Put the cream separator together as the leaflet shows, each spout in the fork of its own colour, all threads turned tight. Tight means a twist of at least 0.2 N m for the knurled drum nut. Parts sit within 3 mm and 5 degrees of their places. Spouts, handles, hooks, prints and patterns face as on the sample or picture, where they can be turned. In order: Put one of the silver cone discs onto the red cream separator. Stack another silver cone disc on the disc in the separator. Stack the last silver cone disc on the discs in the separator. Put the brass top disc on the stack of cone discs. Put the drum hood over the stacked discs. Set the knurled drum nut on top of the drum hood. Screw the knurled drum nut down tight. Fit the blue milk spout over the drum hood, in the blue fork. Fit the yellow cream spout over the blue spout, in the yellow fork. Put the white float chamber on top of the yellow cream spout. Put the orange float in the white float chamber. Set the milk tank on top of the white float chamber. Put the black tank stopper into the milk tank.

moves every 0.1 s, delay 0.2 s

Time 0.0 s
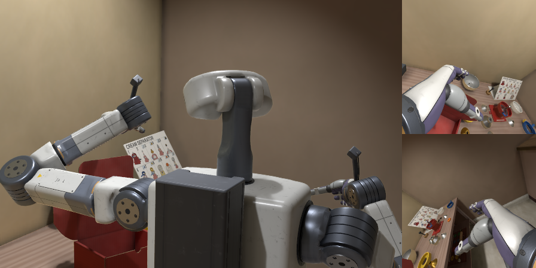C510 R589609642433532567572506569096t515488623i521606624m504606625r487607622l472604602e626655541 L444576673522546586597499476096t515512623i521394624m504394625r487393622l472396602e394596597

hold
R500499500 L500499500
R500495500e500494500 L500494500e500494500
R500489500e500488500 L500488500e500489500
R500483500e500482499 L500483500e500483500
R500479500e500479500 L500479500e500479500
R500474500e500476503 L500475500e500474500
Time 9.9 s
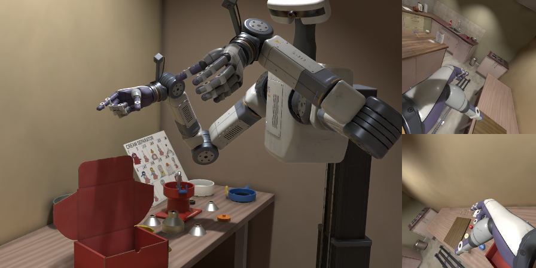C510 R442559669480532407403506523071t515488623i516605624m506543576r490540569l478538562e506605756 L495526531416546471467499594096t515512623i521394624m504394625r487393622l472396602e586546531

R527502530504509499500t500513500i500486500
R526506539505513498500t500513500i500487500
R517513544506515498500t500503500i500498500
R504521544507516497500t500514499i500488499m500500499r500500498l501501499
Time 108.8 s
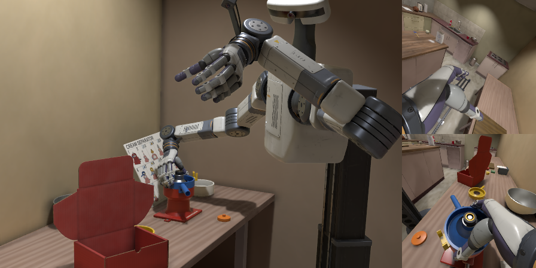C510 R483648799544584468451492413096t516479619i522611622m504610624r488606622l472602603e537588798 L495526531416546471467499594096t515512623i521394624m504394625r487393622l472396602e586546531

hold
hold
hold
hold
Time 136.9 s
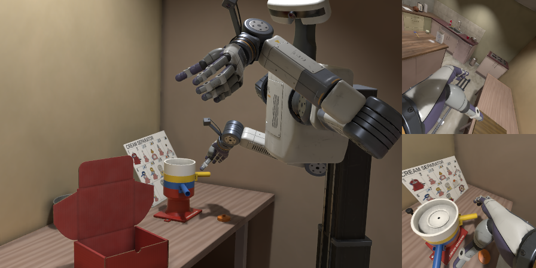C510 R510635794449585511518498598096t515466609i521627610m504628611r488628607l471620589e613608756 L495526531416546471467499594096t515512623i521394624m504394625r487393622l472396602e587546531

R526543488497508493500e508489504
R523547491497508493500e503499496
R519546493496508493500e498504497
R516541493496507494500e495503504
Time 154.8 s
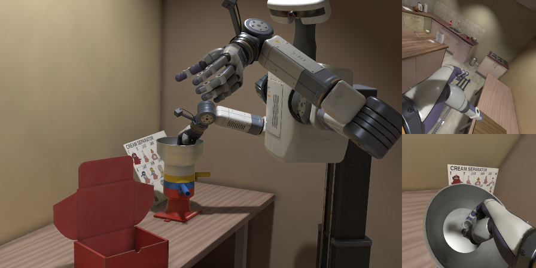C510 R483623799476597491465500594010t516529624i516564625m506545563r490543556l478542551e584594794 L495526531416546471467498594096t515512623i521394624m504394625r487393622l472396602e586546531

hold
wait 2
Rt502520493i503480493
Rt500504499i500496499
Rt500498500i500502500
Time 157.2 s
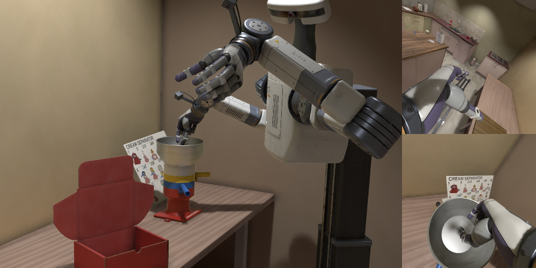C510 R483603800476597491465500594026t515519624i515575625m506544574r490540566l479539559e577589799 L495526531416546471467498594096t515512623i521394624m504394625r487393622l472396602e586546531

R500492500
hold
hold
hold
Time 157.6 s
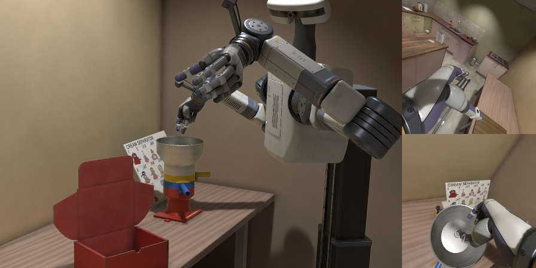C510 R483596799477597491465500594026t515519624i515575625m506544574r490540566l479539559e575588801 L495526531416546471467499594096t515512623i521394624m504394625r487393622l472396602e586546531

hold
B502502501
B506509505
B513520511
R499498497500500500500 B522532517
B529541522
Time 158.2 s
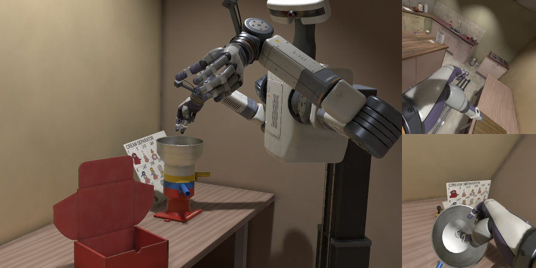C510 R482596798477597491464500593026t515519624i515575625m506544574r490540566l479539559e573588799 L496525530416546471466499594096t515512623i521394624m504394625r487393622l472396602e587546530

R497498493 B533546526
B535548527
B536547527
B534541524
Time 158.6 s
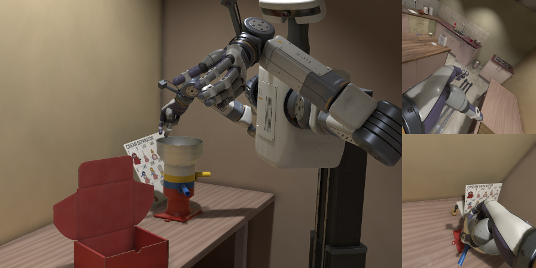C510 R465596772477597489459500591026t515519624i515575625m506544574r490540566l479539559e557588780 L496526505418546466460498592096t515512623i521394624m504394625r487393622l472396602e587546512

B529534520
B521525515
B513514509
hold
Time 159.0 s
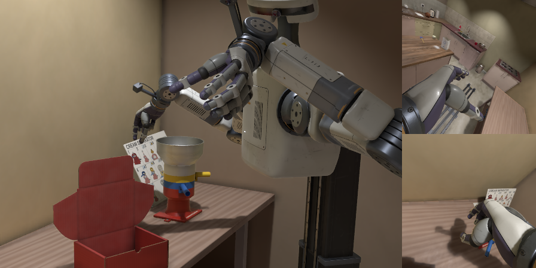C510 R447596742478597488452500588026t515519624i515575625m506544574r490540566l479539559e538588757 L497526477421546460454498589096t515512623i521394624m504394625r487393622l472396602e587547492

hold
hold
hold
hold
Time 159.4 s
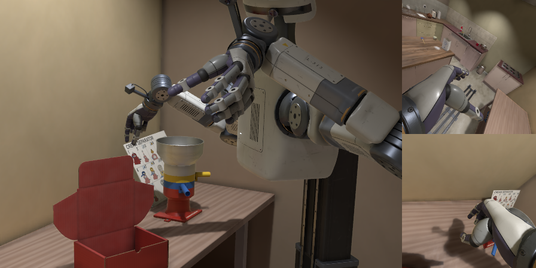C510 R443596736478597488451500587026t515519624i515575625m506544574r490540566l479539559e534588752 L497526472422546459453498588096t515512623i521394624m504394625r487393622l472396602e587546488

hold
hold
hold
hold
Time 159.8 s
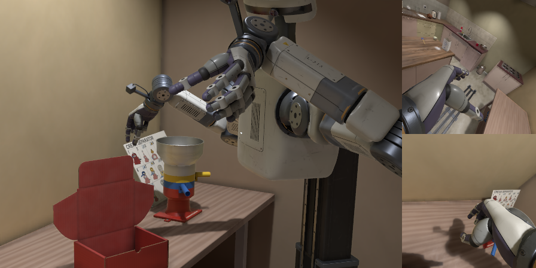C510 R443596736478597487451500587026t515519624i515575625m506544574r490540566l479539559e534588752 L497526472422546459452498588096t515512623i521394624m504394625r487393622l472396602e587546488

hold
R499504505500502499500t500497500i500502500
R498509512500504499500
R497516524500508498500i500502500
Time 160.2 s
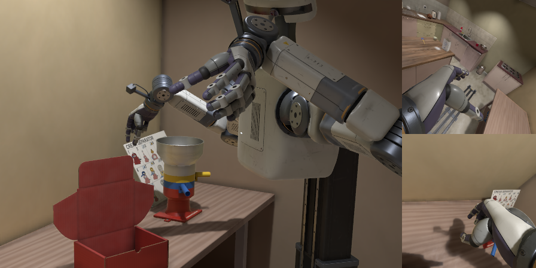C510 R443596737478597487451500587026t515519624i515575625m506544574r490540566l479539559e534588752 L497526473422546458452499588096t515512623i521394624m504394625r487393622l472396602e587546488

R496522534501511497500
R495527541501513496500e500498501
R495528542500513496500e498496502
R494528543500514496500
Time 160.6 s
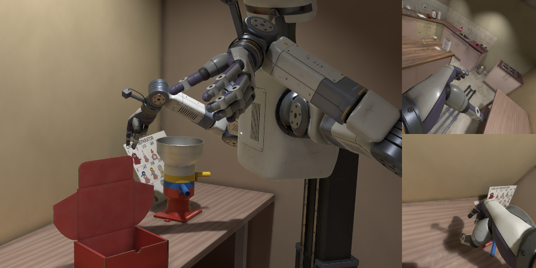C510 R442602746480597490460501592029t515516624i515577625m506544574r490540566l479539559e535589751 L497526473422546459452498588096t515512623i521394624m504394625r487393622l472396602e587546488

R494528543501514496500
R494528543501514496500
R495528543501514495500e486494503
R495528543501514495500e483492504
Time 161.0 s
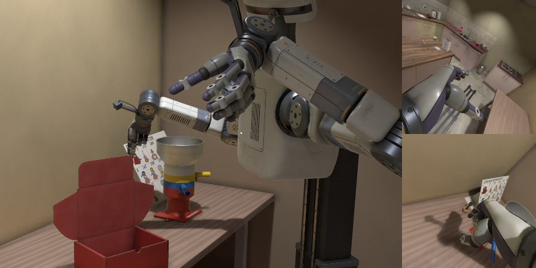C510 R440614764485599493479503598030t515516624i515577625m506544574r490540566l479539559e533588752 L497526473422546459452498588096t515512623i521394624m504394625r487393622l472396602e587546488

R494528544501514496500e480491504
R494528543501514496500
R494528543501514496500
R493528543501514496500
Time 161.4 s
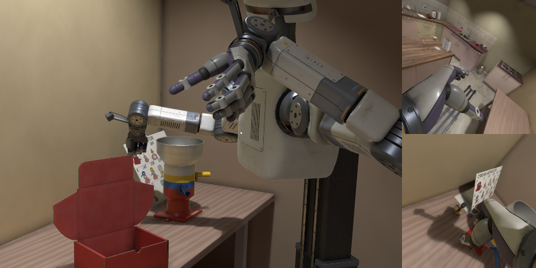C510 R437626782490599496499503600030t515516624i515577625m506544574r490540566l479539559e526585753 L497526473422546458453499588096t515512623i521394624m504394625r487393622l472396602e587546488

R493528543501513496500
R494526540501513497500
R495522534501511497500
R496517526501508497500e463498487
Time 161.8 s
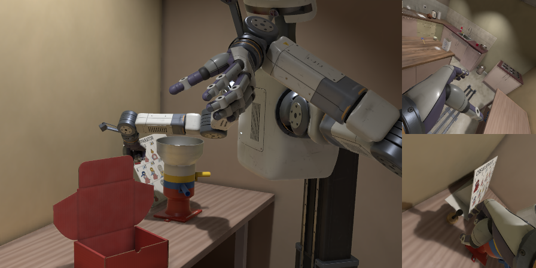C510 R434639802497600499521502598030t515516624i515577625m506544574r490540566l479539559e508582751 L497526473422546458452499588096t515512623i521394624m504394625r487393622l472396602e587546488

R497512518501506498500
R498505510
hold
hold
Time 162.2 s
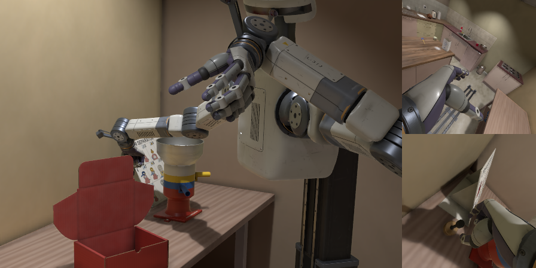C510 R433646812500600500532500595030t515516624i515577625m506544574r490540566l479539559e497582747 L497526473422546458452499588096t515512623i521394624m504394625r487393622l472396602e587546488

hold
hold
R500507501t500505500i500495500
R500514503
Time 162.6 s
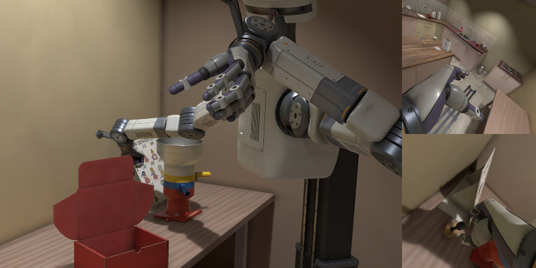C510 R433646813500600500532500595030t515516624i515577625m506544574r490540566l479539559e495582746 L498526473422546458452499588096t515512623i521394624m504394625r487393622l472396602e587546488

R501517503t500501500i500499500
R500516502t501510499i501491499m500500499r500500499l500500499
R500514501t500503500i500496500m500500501r500499500l500500501
R500511501t500503500i500496500m500500501
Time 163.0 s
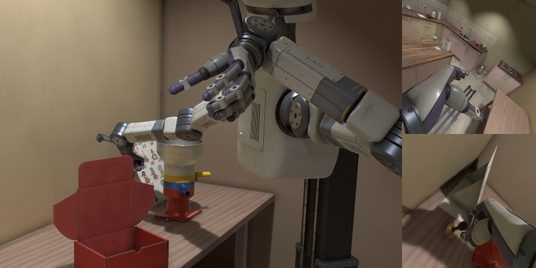C510 R433651814500600500532500595024t515519624i515574625m506544574r490540566l479539559e492583743 L497526473422546458452499588096t515512623i521394624m504394625r487393622l472396602e587546488

R501507500t499502501i499497501r500500501
R500503500
Rt500503500i500495500
Rt500505500i501493500
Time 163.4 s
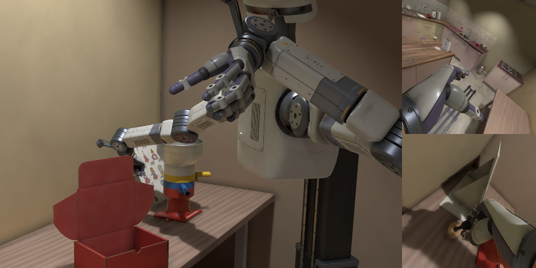C510 R433655814500600500532500595016t515525624i515568626m506544574r490540566l478539560e489584741 L497526473422546458452499588096t515512623i521394624m504394625r487393622l472396602e587546488

Rt500505500i501493500
Rt501515496i502484495m500500498r500500498l501500499
Rt503531488i505470486m500500497r500500497l501500497
R500499500t505542479i508461477m500500497r500500497
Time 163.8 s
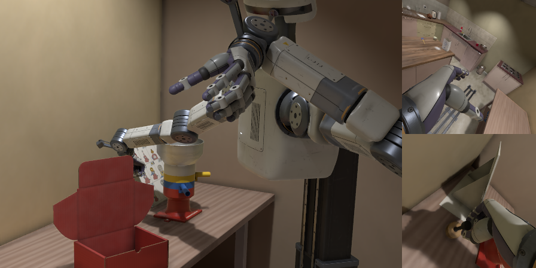C510 R433655814500600500532500595012t515527625i515564627m506544575r490540566l478539560e489584741 L497526473422546458452499588096t515512623i521394624m504394625r487393622l472396602e587546488

R500493500m500500497r500500497l501500497
R500484500t506542479i508460477m500500497r500500497l501500497
R501473500500497500500m500500497r500500497
R501462500500494500500i508459476m500500497r500500497l500500498
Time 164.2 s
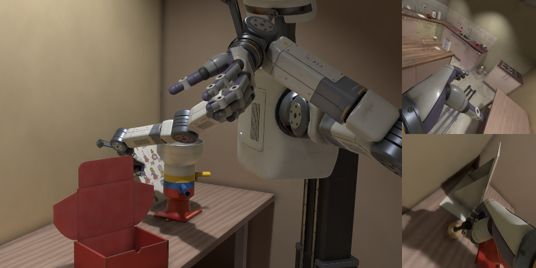C510 R433653814500600500532500595009t514529624i516563626m507544571r490540563l479539557e491584743 L497526473422546458452499588096t515512623i521394624m504394625r487393622l472396602e587546488

R503453500500492500500i509458476m500500497r500501497l500500498
R505448499499491500500
R507446497499490500500t506540480m500500497r500501498l500501498
R507446496499490500500e527483514
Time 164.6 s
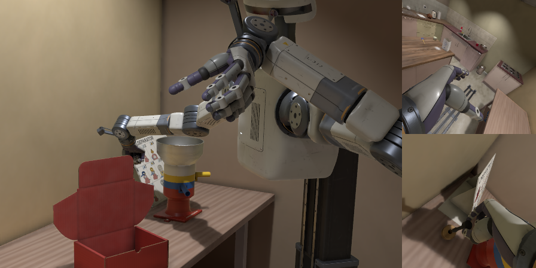C510 R434640814500600501526499597009t515530624i516563626m507544567r490540559l479539554e500579750 L497526473422546458452499588096t515512623i521394624m504394625r487393622l472396602e587546488

R509446496500490500500m500500497r500501498
R510446498500491500500
R511446499500491500500m500501498r499501499l500501499
R511446498500491500500
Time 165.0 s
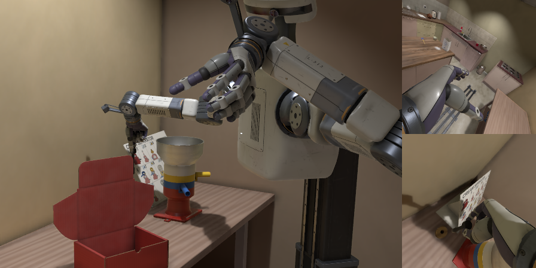C510 R436617812500600500511500599009t515530624i516563626m507544564r490541557l479540552e512572756 L497526473422546458452498588096t515512623i521394624m504394625r487393622l472396602e587546488

R512448497500491499500
R514450496500490499500t507540480r500502499
R522455492499489500500e511502501
R534464489499489500500
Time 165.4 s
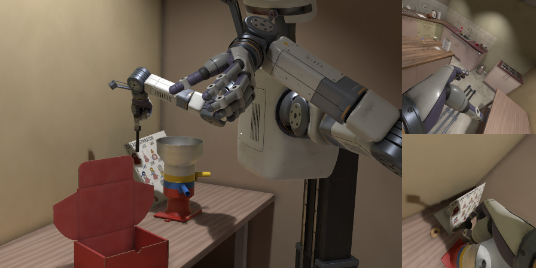C510 R441594812500600500498500600009t515530624i515563626m507545562r490542556l478541551e516571758 L497526473422546458452498588096t515512623i521394624m504394625r487393622l472396602e587546488

R544477487500489500500
R550489485500490500500
R552498484500490499500e534528489
R552501483500490499500e535525488
